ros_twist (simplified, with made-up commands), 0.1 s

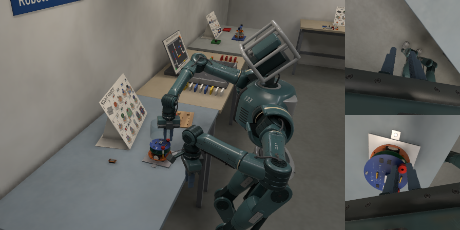R 472 -22 952, 0 1 -100, -98 -20 0, 18. L 357 380 1022, 0 0 -100, 30 -95 0, 27. Base. Camera 379 1327 1819, 5 -88 -48, -100 -7 4

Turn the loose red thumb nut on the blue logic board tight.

right_twist: {linear: {x: 0.000, y: 0.000, z: 0.000}, angular: {x: -0.01, y: 0.02, z: -0.35}}
right_gripper: {position: 0.000}
left_twist: {linear: {x: 0.000, y: 0.000, z: 0.000}, angular: {x: 0.00, y: 0.00, z: 0.00}}
left_gripper: {position: 0.027}
cmd_vel: {linear: {x: 0.000, y: 0.000}, angular: {z: 0.00}}
